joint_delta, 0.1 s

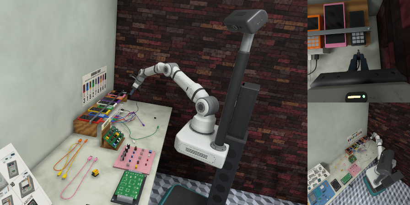R joints 26 65 50 23 49 -58, 807 -289 909, 40 13 -91, 32 -95 0, 9. Torso joints 532. Base. Camera -156 1207 1549, 40 -84 -37, -87 -47 12

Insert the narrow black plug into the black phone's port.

R498506490499500506491
